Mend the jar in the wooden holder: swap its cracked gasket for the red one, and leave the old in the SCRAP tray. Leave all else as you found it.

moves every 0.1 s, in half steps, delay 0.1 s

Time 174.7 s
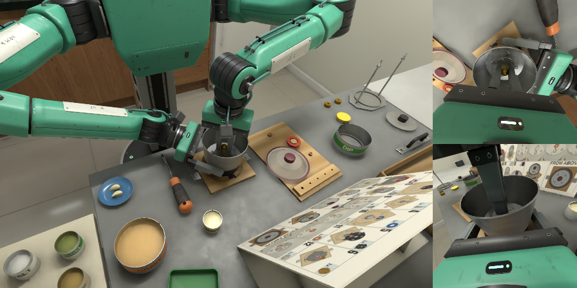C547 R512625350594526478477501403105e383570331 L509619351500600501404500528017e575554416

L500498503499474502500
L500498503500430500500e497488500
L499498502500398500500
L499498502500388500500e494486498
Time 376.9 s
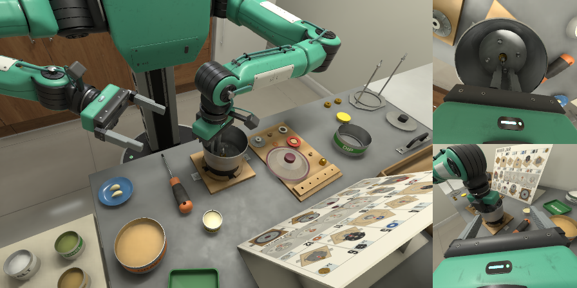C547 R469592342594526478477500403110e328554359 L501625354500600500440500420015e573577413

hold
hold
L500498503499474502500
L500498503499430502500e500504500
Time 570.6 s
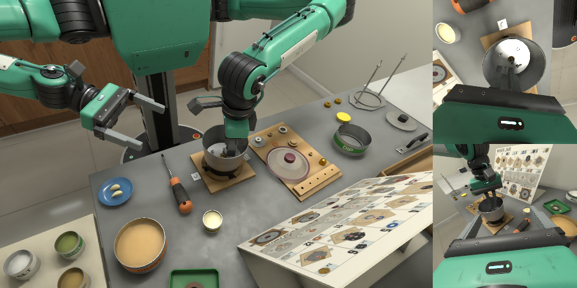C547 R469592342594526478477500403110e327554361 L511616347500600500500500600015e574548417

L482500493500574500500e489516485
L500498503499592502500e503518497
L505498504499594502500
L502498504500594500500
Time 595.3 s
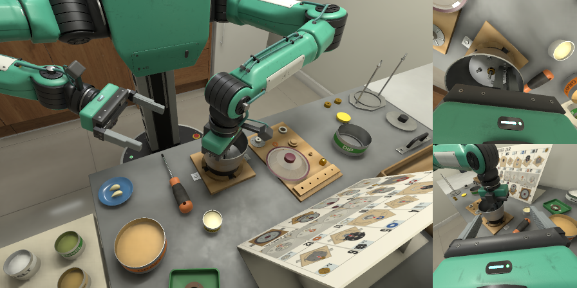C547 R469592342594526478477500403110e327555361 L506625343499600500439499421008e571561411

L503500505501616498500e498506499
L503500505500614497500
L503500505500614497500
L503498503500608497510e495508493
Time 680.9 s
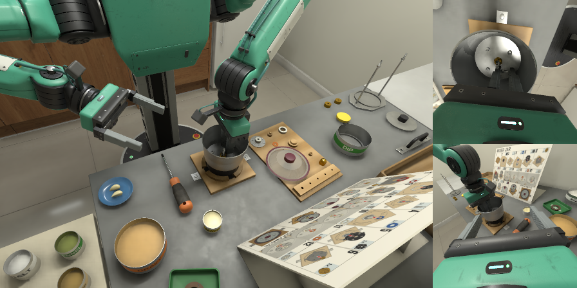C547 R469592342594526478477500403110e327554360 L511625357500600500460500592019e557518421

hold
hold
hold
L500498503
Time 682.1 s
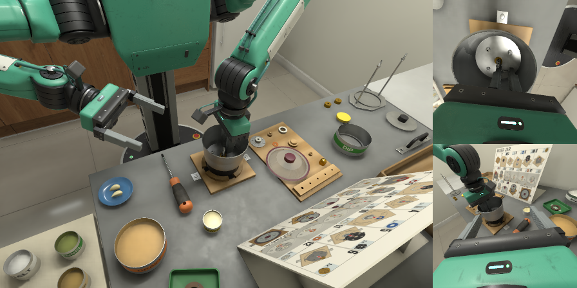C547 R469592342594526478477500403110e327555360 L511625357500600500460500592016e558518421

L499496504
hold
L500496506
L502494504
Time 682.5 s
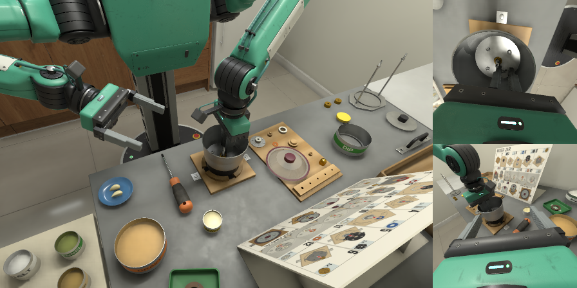C547 R469592342594526478477500403110e327554360 L511625358500600500460500592016e557517421

hold
hold
hold
L503496500
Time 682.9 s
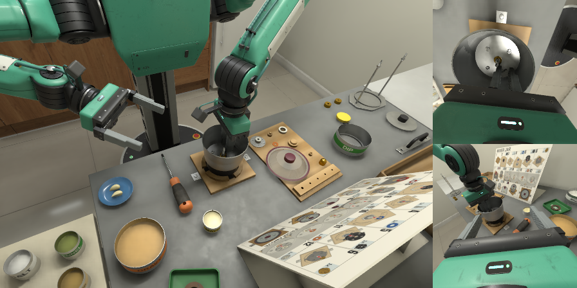C547 R469592342594526478477500403110e327555360 L511624358500600500460500592016e558517421

L504492498500498500500
L501492498500490500500
L500494500500484500504
L500496500500478500500e484492497
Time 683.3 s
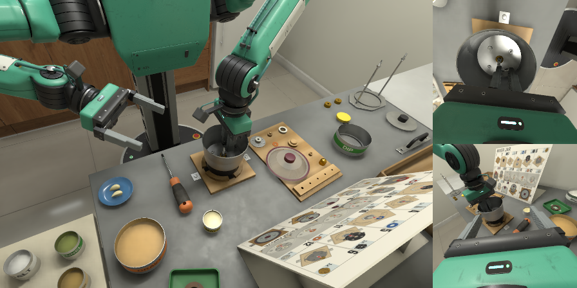C547 R469592342594526478477500403110e327555360 L512623357500600500458500591016e558517421

L500498500500476500500
L499498502
hold
hold
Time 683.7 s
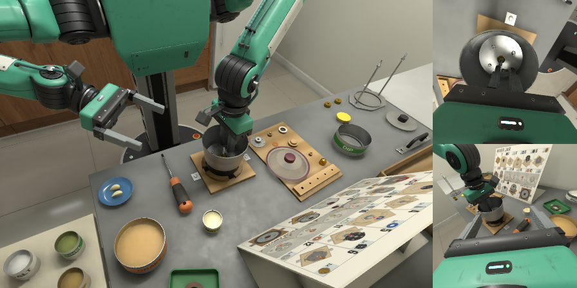C547 R469592342594526478477500403110e327555361 L511623357500600500445500584020e555515421

L502502504
L502506504498498499500
L502508504
L502508504500500500500
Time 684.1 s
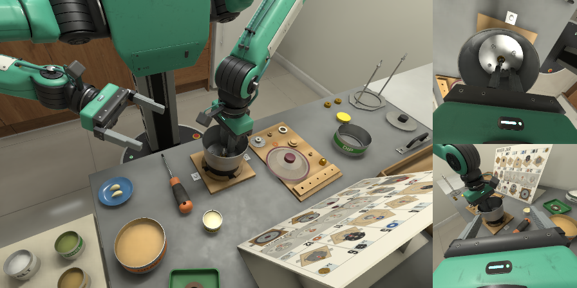C547 R469592342594526478477500403110e327555361 L512624357500600500445500583020e555515421

L502508504
L500506503
L500504503
L499500504
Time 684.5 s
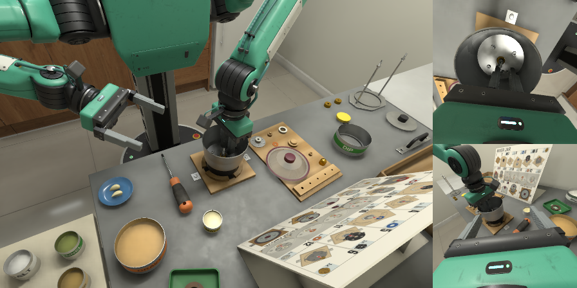C547 R469592342594526478477500403110e327555361 L512626357500600500445500583020e555516420

hold
L499498504
hold
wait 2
L499498504
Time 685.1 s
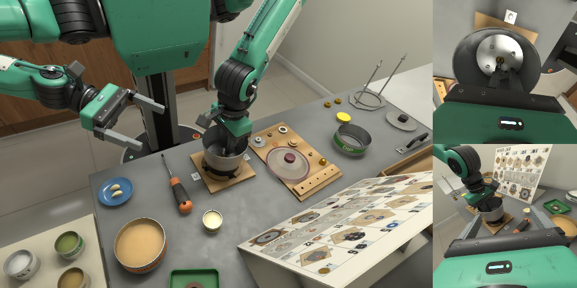C547 R469592342594526478477500403110e327555361 L511626358500600500445500583020e555516420

hold
L499496504
hold
L499494504
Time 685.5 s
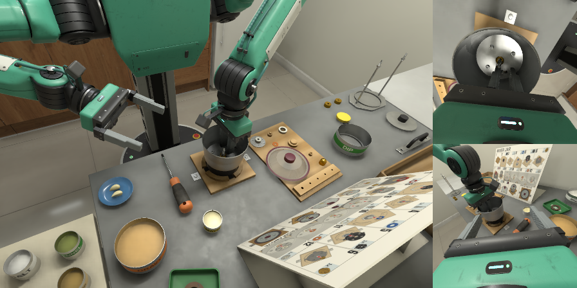C547 R469592342594526478477500403110e327555361 L511626358500600500445500583020e555516420

hold
hold
hold
L500498506
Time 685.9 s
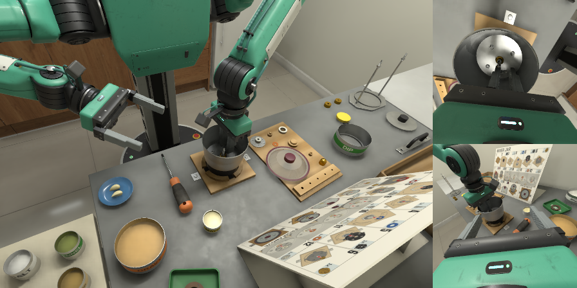C547 R469592342594526478477500403110e327555361 L511625358500600500445500583020e555516421

L500496506
hold
L500496506
L499494507
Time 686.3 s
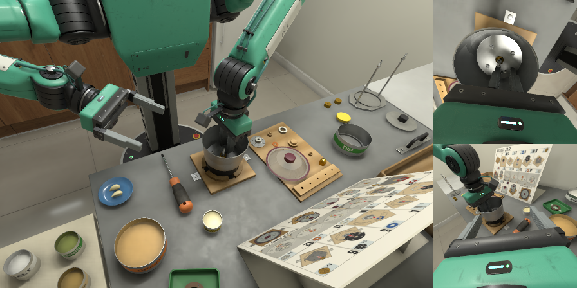C547 R469592342594526478477500403110e327555361 L511625358500600500445500583020e555515421

hold
hold
hold
hold
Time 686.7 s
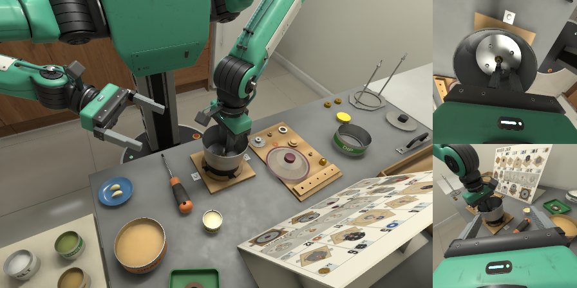C547 R469592342594526478477500403110e327555361 L511624358500600500445500583020e555515421

hold
L502498504
L503498505
L505498504
hold
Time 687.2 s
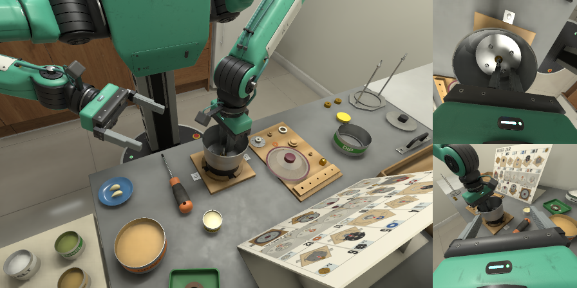C547 R469592342594526478477500403110e327555361 L511624358500600500445500583020e555515421

hold
L505496504
hold
hold
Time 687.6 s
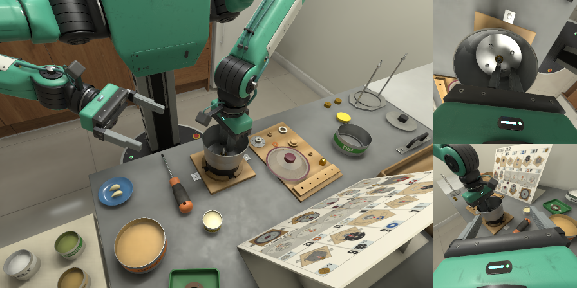C547 R469592342594526478477500403110e327555361 L511624358500600500445500583020e555515421

L503498503
hold
hold
hold
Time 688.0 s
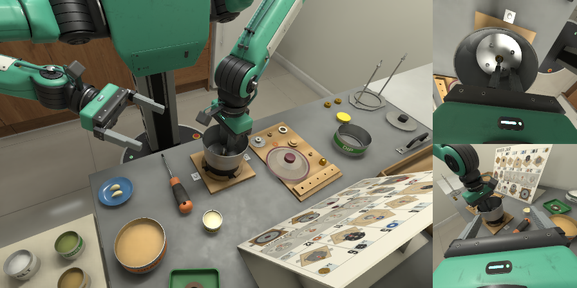C547 R469592342594526478477500403110e327554361 L511624358500600500445500583020e555515422

hold
L502494501
L503488500
L502482501
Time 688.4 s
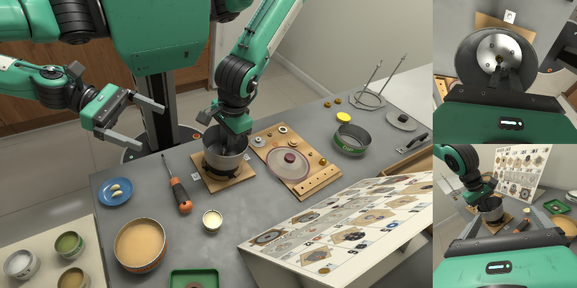C547 R469592342594526478477500403110e327555361 L511624358500600500445500583020e555515422

L502478501500500500496
L502470501
L502468501500508500500
L500478503500544500500e515508504
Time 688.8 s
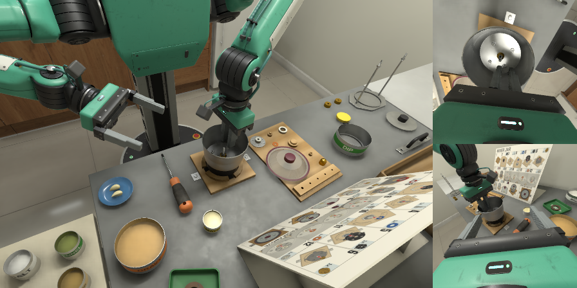C547 R469592342594526478477500403110e327555361 L512619358500600500445500584016e556514423

L500492503500584500500e530526499
L502498501500604500500e538538495
L502500501500608500500
L500500503500610500500e532540496
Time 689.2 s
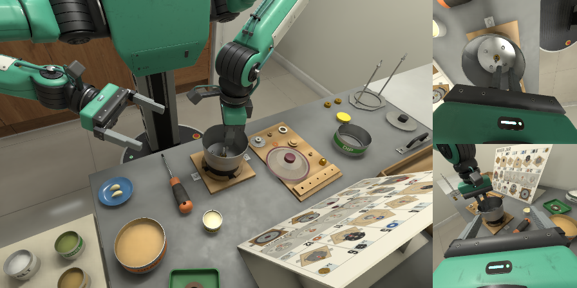C547 R469592342594526478477500403110e327554360 L511617358500600500492500600016e561517424

L500500503500610500500
L500498503500610500500e527536496
L502498504500608500500
L502498504500608500500e521534497
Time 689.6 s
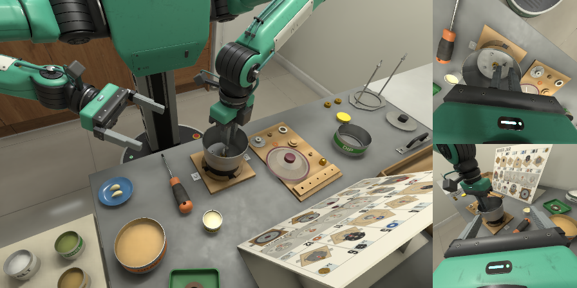C547 R469592342594526478477500403110e327555361 L511617358500600500574500568016e568525423

L500500503500608500500
L502498501500608500500e517532496
L500498503500608500500
L500498503500610500500e514530496
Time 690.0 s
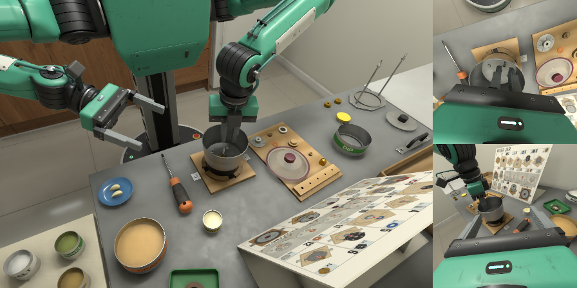C547 R469592342594526478477500403110e327555361 L512617358500600500600500505016e572532423

L500500503500610500500
L502498501500608500500e511526496
L502500504500608500500
L502500504500610500500e508524496
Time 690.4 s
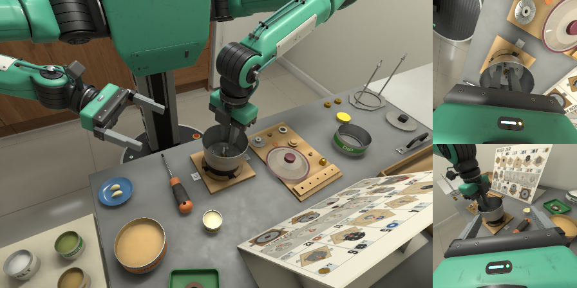C547 R469592342594526478477500403110e327555361 L512617358500600500566500425016e575538423

L500500503500608500500
L502498501500608500500e505520497
L500498503500610500500
L500498503499610502500e507522498
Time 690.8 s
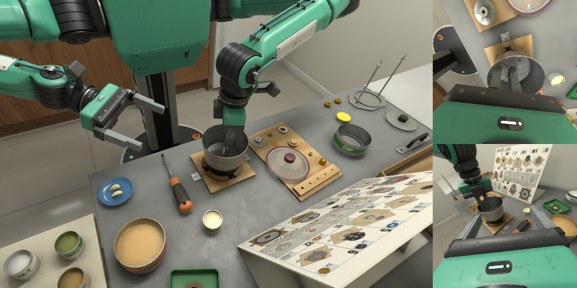C547 R469592342594526478477500403110e327555361 L512617358500600501492501400016e577543422

L500500503499608502500
L502498501500608500500e505522497
L500498503500610500500
L500498503498610499500e503516497
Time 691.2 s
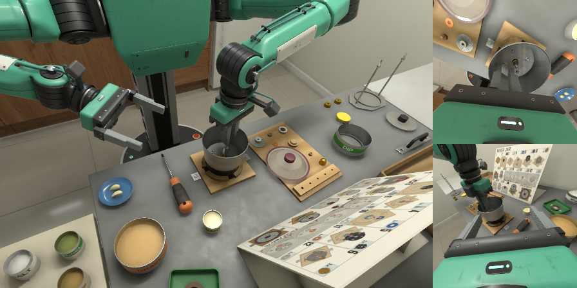C547 R469592342594526478477500403110e327555361 L512617358500600501430500429016e578548422

L502500504500610500500
L500498503500608500500e503516497
L500500503499600502500
L500508503499564502500
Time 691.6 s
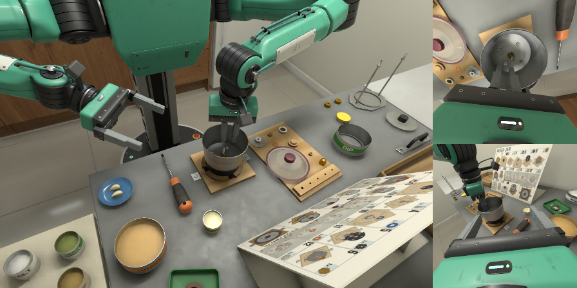C547 R469592342594526478477500403110e327555361 L512617358500600501400500501016e579551421

L502518504500526500500
L502520501
L500520503e497508495
L500512503e498500499
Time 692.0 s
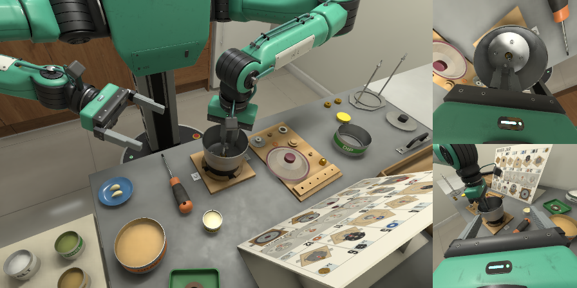C547 R469592342594526478477500403110e327555360 L512621358500600500405500530016e580554421

hold
hold
hold
L500504500
L498508499
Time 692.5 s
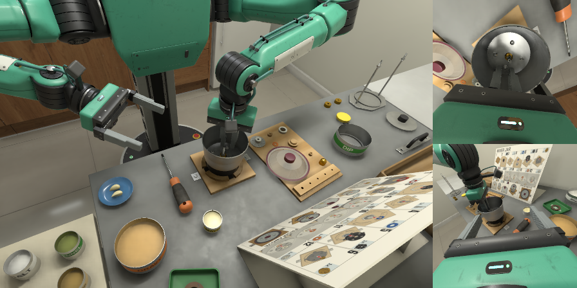C547 R469592342594526478477500403110e327555361 L512622358500600500404500529016e580554421

L500510500
L500510503
L500510503
L500508503
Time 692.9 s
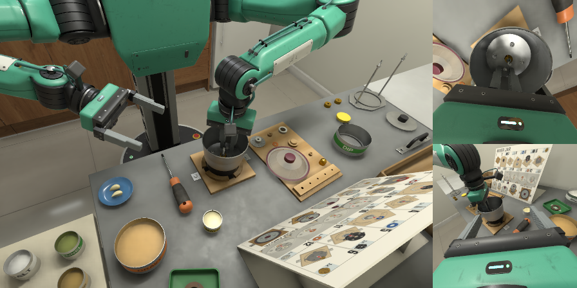C547 R469592342594526478477500403110e327555361 L511624357500600500404500529016e579556420

L502504501
hold
hold
L500498503500500500497
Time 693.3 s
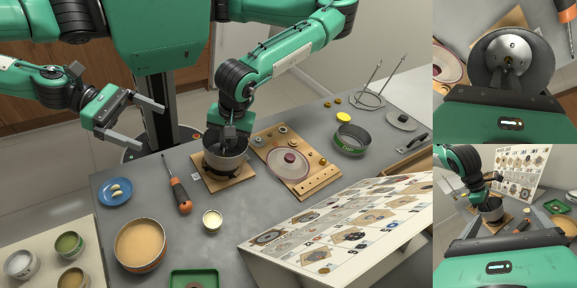C547 R469592342594526478477500403110e327555361 L511625357500600500404500529016e579556420

hold
L500498503500500500497
hold
L502498504500500500497
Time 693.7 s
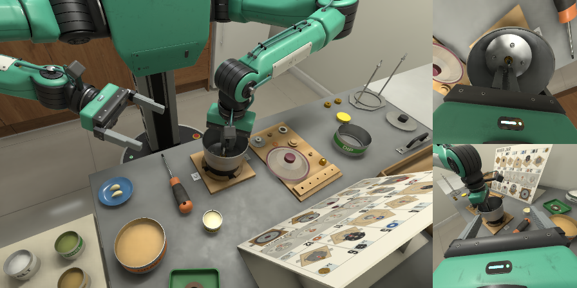C547 R469592342594526478477500403110e327555361 L511625357500600500404500529010e579556420

hold
hold
hold
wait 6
L502498507
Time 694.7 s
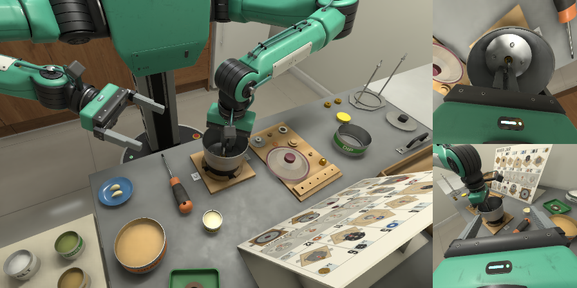C547 R469592342594526478477500403110e327555361 L511625357500600500404500529008e579556420

hold
L502498507
hold
L502500507
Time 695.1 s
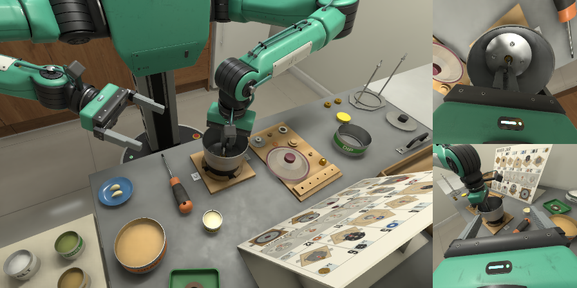C547 R469592342594526478477500403110e327555361 L511625358500600500404500529008e580556420

hold
hold
hold
L502500507
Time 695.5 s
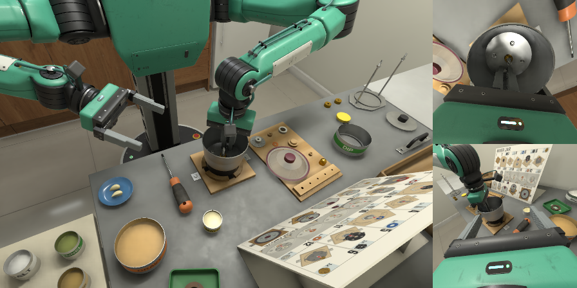C547 R469592342594526478477500403110e327555361 L511625358500600500404500529008e580556421

hold
L502500510
hold
L502502507
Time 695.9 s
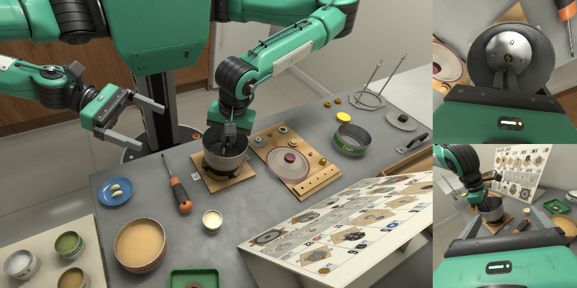C547 R469592342594526478477500403110e327555361 L511625358500600500404500529008e580556421

hold
hold
L503500505
hold
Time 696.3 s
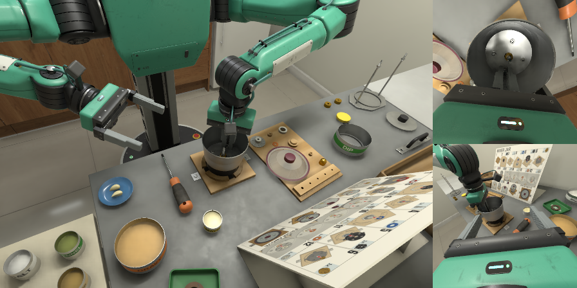C547 R469592342594526478477500403110e327555361 L511625359500600500404500529008e580556421

hold
L502500504
hold
hold
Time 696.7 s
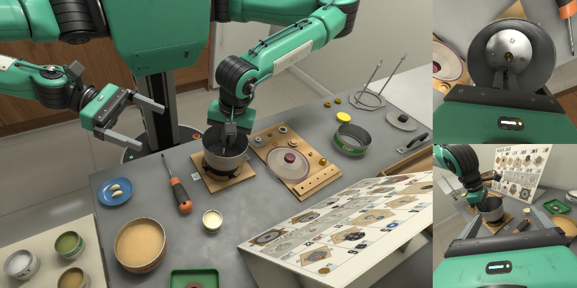C547 R469592342594526478477500403110e327555361 L512625359500600500404500529008e580556421

hold
hold
hold
L500498503
L502498501
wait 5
L499498502
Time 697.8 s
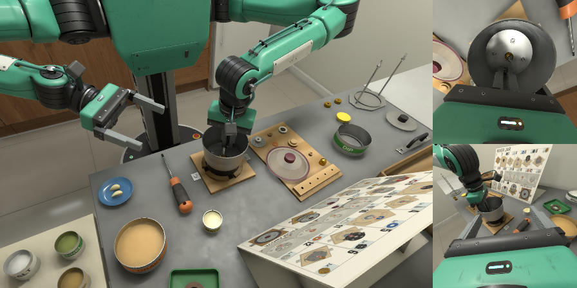C547 R469592342594526478477500403110e327555361 L512624359500600501404500529008e580556421

hold
hold
L500500503
L500502503
L500502503
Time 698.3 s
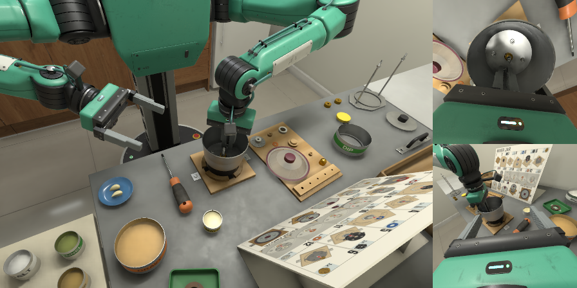C547 R469592342594526478477500403110e327555361 L511625359500600500404500529008e580556421

L500502503
hold
hold
L503498503
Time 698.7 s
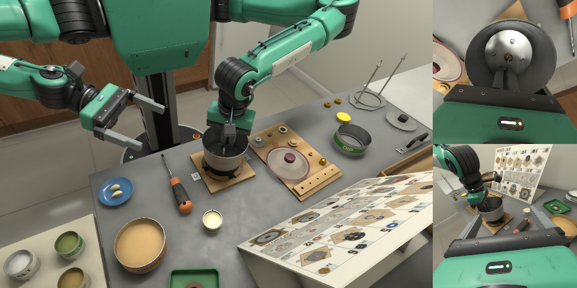C547 R469592342594526478477500403110e327555361 L511625359500600501404500529010e580557421

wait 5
L500498503
L499500502
hold
hold
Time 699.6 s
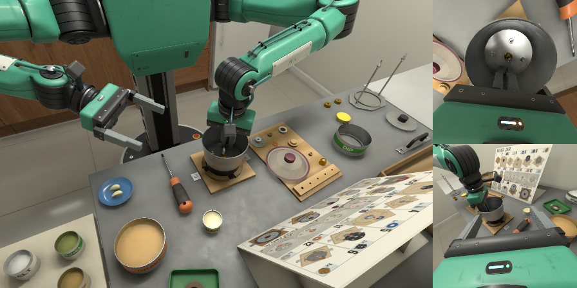C547 R469592342594526478477500403110e327555361 L511625359500600500404500529008e580557421

hold
hold
L500498503500500500507
hold
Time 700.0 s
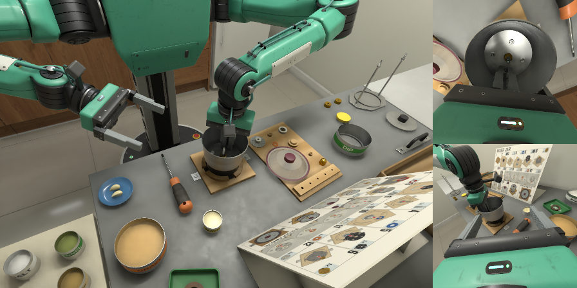C547 R469592342594526478477500403110e327555361 L511625359500600501404500529012e580557421

hold
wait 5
L500464500
L500436497499492502500e495466503
L498446499497456500500e495466503
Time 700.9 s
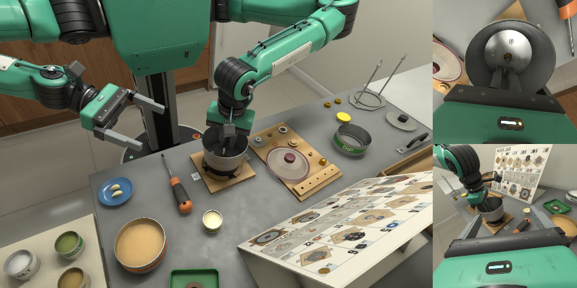C547 R469592342594526478477500403110e327555361 L511623359500600501404500529015e580556421

L500480503500418500500e494480500
L500498503500398500500e494488498
L502500501500394500500
L500498503500394500500e493482499
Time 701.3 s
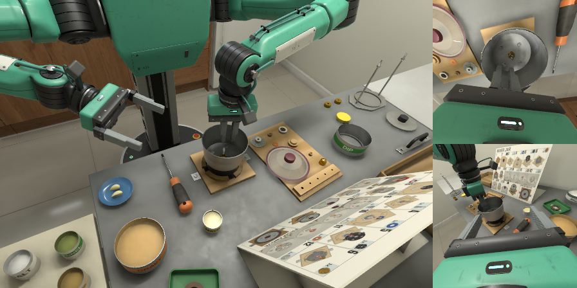C547 R469592342594526478477500403110e327555361 L511617358500600500401500490015e579550421

L500498503500392500500
L500496503500394500500
L500498503500394500500e494482500
L502500504500392500500
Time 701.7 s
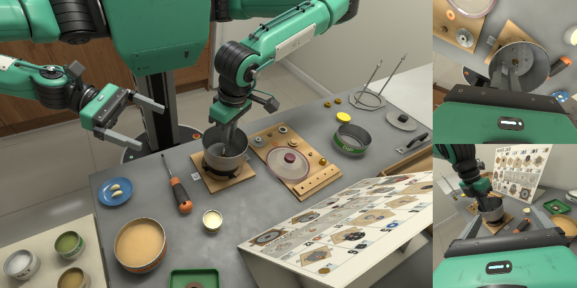C547 R469592342594526478477500403110e327555361 L511616358500600500444500417015e578546422

L500498503500392500500e492478501
L500498503500394500500
L502498501500394500500e490480499
L500498503500394500500
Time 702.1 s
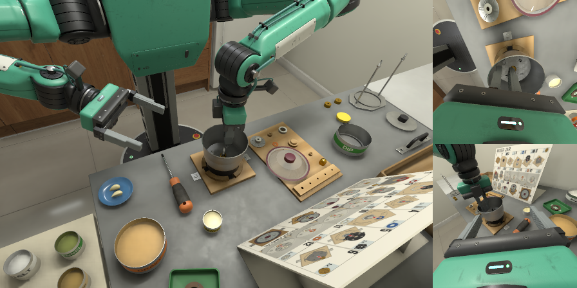C547 R469592342594526478477500403110e327555361 L511617358500600500510500400015e576542422

L500498503500394500500e490480499
L500498503500394500500e487476500
L500498503500394500500
L500498503500394500500e486474501
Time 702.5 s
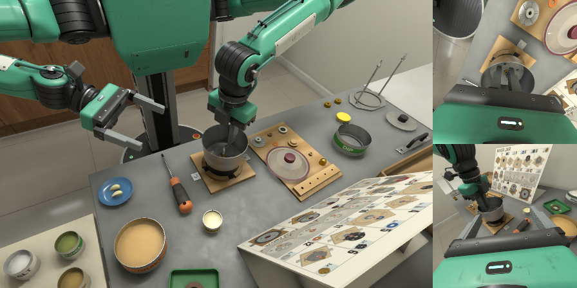C547 R469592342594526478477500403110e327555361 L511617358500600500583500444015e574537423

L500502503500400500500
L502520504499436502500
L502542507
L503542505500496500500
